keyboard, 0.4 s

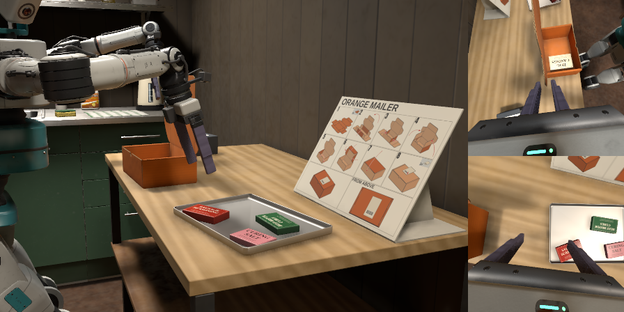R -83 236 1135, 28 95 14, 43 0 -90, 115. L -252 104 1673, 20 88 -43, -90 -1 -44, 27. Base. Camera 1169, 0 19 98, 100 0 0

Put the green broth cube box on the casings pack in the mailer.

R> d61 f10 s70
